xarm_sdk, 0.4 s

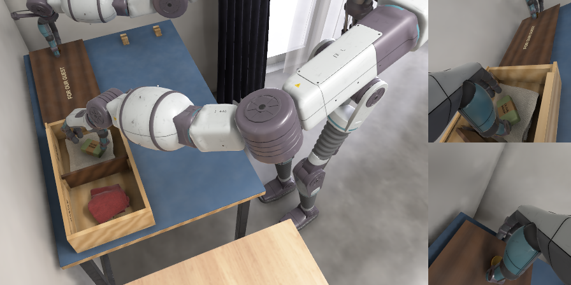R 743 -731 39, 3 22 -97, -14 -97 -22, 66, tips 21 4 154, 30 90 154, 6 91 154. L 781 -180 82, 7 -1 -100, -60 80 -5, 68, tips 22 -15 153, 30 -104 155, 6 -104 155. Camera 809 629 1038, -30 -51 -80, -86 50 0
right.set_servo_cartesian([743.3, -731.0, 39.5, -167.0, -0.2, -8.0])
right.set_gripper_position(473)
right.move_thumb(21.5, 4.2, 153.9)
right.move_index(30.3, 90.3, 154.3)
right.move_middle(5.9, 91.2, 153.9)
left.set_servo_cartesian([780.9, -180.4, 82.1, -177.1, 2.8, -142.8])
left.set_gripper_position(489)
left.move_thumb(21.6, -15.3, 152.9)
left.move_index(29.8, -104.1, 154.7)
left.move_middle(6.1, -104.2, 154.7)

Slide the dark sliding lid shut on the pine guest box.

right.set_servo_cartesian([742.8, -731.0, 39.4, -166.6, -0.2, -7.9])
right.set_gripper_position(368)
right.move_thumb(22.5, 29.9, 153.7)
right.move_index(29.8, 70.8, 149.5)
right.move_middle(6.1, 82.6, 151.8)
left.set_servo_cartesian([781.9, -168.2, 144.6, -180.1, -0.6, -144.4])
left.set_gripper_position(438)
left.move_thumb(21.7, -20.4, 152.9)
left.move_index(29.8, -99.8, 154.6)
left.move_middle(6.1, -98.6, 154.5)
